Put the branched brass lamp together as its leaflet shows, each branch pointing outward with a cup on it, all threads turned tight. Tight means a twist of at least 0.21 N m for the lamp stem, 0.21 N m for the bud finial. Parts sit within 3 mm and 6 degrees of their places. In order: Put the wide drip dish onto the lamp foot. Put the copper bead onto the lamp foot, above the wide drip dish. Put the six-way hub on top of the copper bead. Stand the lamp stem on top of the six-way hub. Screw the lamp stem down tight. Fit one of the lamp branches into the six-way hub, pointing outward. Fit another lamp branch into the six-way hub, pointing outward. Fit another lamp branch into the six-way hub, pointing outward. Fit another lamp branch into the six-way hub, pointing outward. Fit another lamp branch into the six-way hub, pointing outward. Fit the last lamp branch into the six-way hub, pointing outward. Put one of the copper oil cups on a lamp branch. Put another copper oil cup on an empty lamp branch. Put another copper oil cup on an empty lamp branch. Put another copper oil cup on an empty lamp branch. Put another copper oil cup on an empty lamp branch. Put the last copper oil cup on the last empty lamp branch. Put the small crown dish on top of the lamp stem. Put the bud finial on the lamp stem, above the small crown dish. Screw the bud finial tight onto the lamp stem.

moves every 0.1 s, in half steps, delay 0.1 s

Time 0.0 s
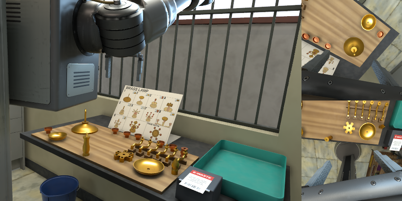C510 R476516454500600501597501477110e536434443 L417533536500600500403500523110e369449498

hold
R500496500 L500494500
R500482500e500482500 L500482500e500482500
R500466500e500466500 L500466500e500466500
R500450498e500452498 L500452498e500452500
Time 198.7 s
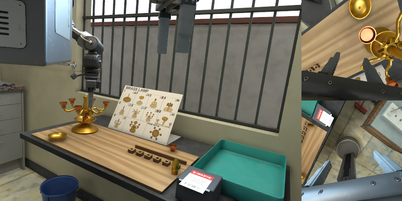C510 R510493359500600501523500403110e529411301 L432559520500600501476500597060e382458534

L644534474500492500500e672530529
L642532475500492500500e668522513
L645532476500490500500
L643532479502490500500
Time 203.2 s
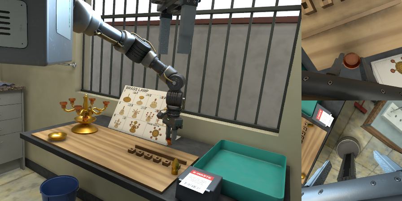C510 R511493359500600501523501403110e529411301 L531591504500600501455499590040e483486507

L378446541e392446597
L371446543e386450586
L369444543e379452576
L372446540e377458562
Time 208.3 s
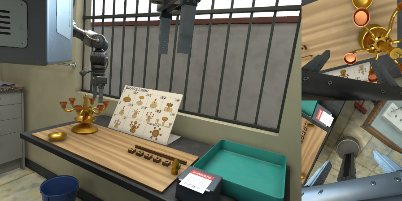C510 R511493359500600500523500403110e529411301 L432554533500600501451499587108e379459532

L387510438500476500500e395494436
L385526434500472500500e398496429
L389542437498472500500e405506425
L397562443498472500500e417520424
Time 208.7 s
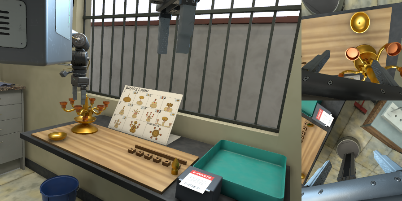C510 R510493359500600501523500403110e529411301 L410557521500600501437499577108e359458520

L416580453500472500500e433538432
L435590465500474500500e450554442
L457590476500474500500
L476582485500478500500
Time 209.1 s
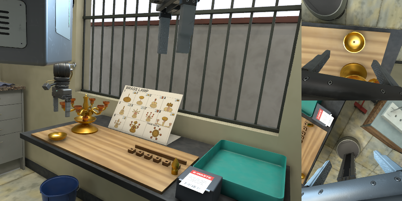C510 R511493359500600501523501403110e529411301 L394574512500600501423500564108e345465507

L488570493500482500500e495558479
L496552499500490500500e492552475
L498538500e493552471
L500522498500498500500e493540473
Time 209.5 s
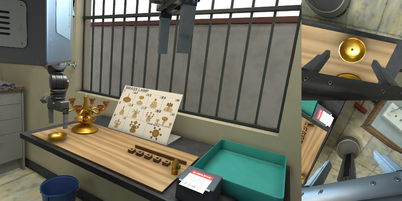C510 R511493359500600501523501403110e529411301 L391587511500600501417500555108e343478501

hold
hold
hold
hold
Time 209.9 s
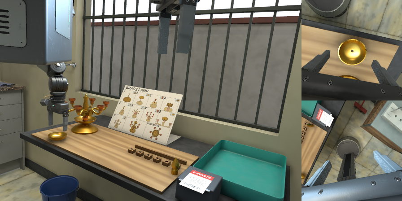C510 R511493359500600501523500403110e529411301 L391589511500600501416500555108e342483498

hold
hold
L498500500
hold
hold
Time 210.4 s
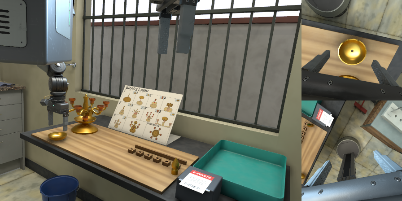C510 R511493359500600501523500403110e529411301 L391589511500600501416500555108e342483498

hold
L499524502e498540474
L499550504498502499500e499576453
L500558502e503586446
L500546500500500500500e506566457
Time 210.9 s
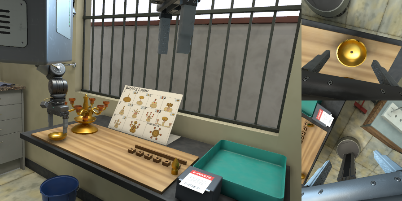C510 R511493359500600501523500403110e529411301 L391594511500600500417500555108e342490493

L500532500e507546469
L500522500e506528482
L502510500e502512493
Le501504498
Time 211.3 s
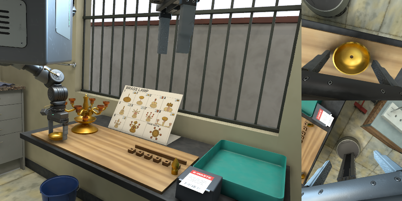C510 R511493359500600501523500403110e529411301 L391601511500600500417500555108e343500487

hold
hold
hold
L500500500500500500460
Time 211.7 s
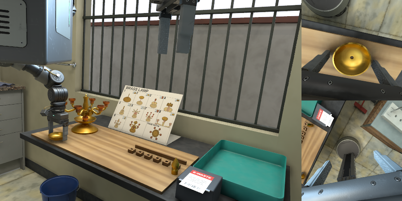C510 R511493359500600501523500403110e529411301 L391602511500600500417500555108e343501486

L500500500500500500460
L500500500500500500460
L500498500500500500460
L500498500500500500490
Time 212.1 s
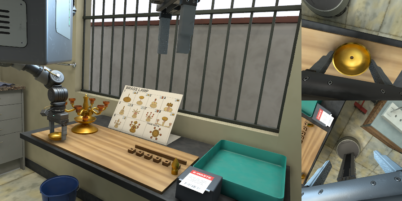C510 R511493359500600501523500403110e529411301 L391602511500600500417500555089e343501486

L500500500500500500490
L500490500500500500490
L500474500
L497454497e485460514
L492438492e482434525
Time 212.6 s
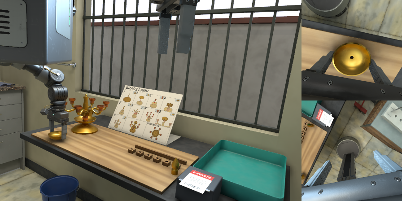C510 R511493359500600501523500403110e529411301 L391599511500600500417500555089e343499487

L485416489e473412523
L477394489e472378530
L475374500e478364528
L477366516e492346533
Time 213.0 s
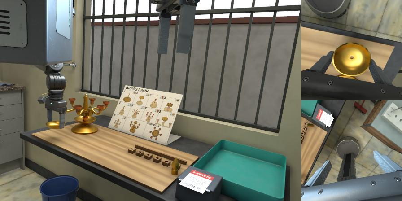C510 R511493359500600500523500403110e529411301 L388583510500600500417500555089e338482492

L489366538e504354532
L502378559
L518390582
L535408598
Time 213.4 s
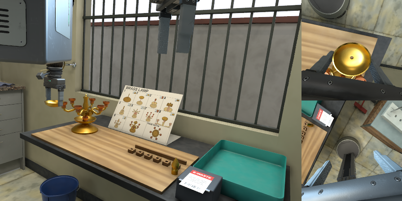C510 R511493359500600501523500403110e529411301 L386557516500600500417500555089e338454498

L552426611e553464563
L567446611e566488572
L575464603e572488575
L580480587e583484574
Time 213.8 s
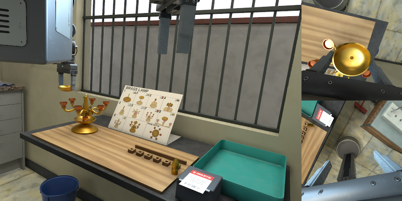C510 R511493359500600501523500403110e529411301 L395542536500600499417501555089e348445509

L574496566
L565510544
L546516526
L526520512
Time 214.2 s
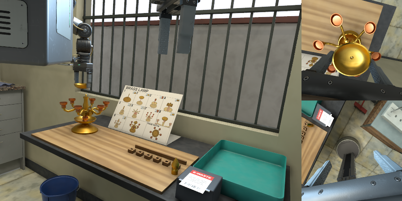C510 R511493359500600500523500403110e529411301 L410540550500600499417500555089e363444522

L507518504
hold
hold
L501498498
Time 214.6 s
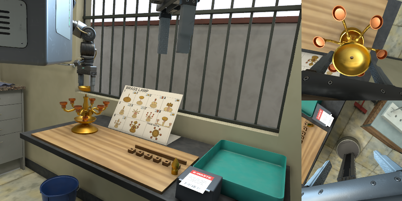C510 R511493359500600501523500403110e529411301 L413544552500600500417500555089e367446525

hold
L501502498
L500514500
L500526500
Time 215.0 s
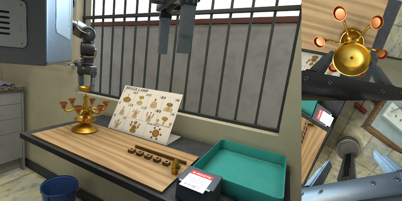C510 R511493359500600501523500403110e529411301 L413544552500600500417500555089e367446525

L500534500
L500534500
L500526500
L500518498
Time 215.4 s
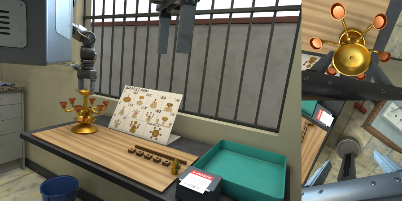C510 R511493359500600501523500403110e529411301 L413550552500600500417500555089e369448526

hold
hold
hold
hold
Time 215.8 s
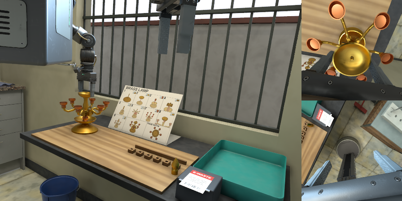C510 R511493359500600501523500403110e529411301 L413552552500600500417500555089e369448527

L500502500500500502511
hold
hold
hold
L500492500
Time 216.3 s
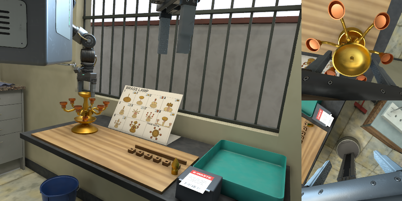C510 R511493359500600501523500403110e529411301 L413553552499600500417499555100e370448527

L500480500
L500466498
L500456498
L517458502500508500500e498498499
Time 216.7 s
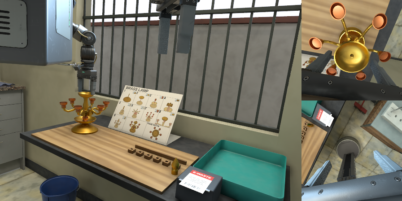C510 R511493359500600501523500403110e529411301 L413548552499600500417499555100e369447526

L547472507500520500500
L579490509500538500500
L599504508500558500500
L610512501500578500500
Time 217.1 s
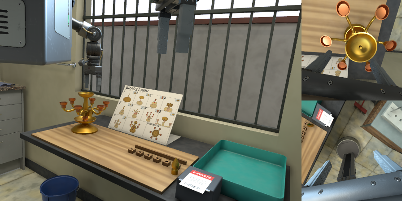C510 R510493359500600501523500403110e529411301 L424543553500600500428500570100e372448528

L610516493500588500500
L609516483500596500500
L606518478500596500500
L606520471500598500500
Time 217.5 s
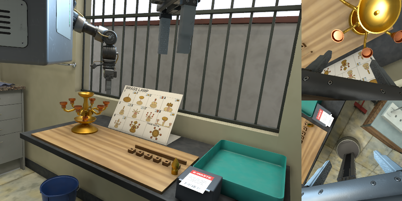C510 R511493359500600501523500403110e529411301 L446546551500600500482500598100e389454536

L603520468500596500500
L602522462500596500500
L600522456500598500500
L597522451500596500500e589528502
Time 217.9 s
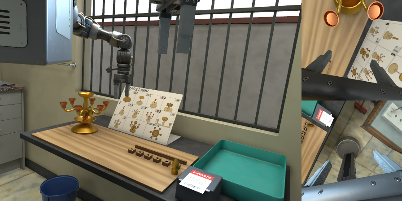C510 R511493359500600501523500403110e529411301 L466551544500600500548500588100e408462540

L596522447501598498500
L591522444502596500500
L590524438500598500500e596518488
L587524435500596500500e595504484
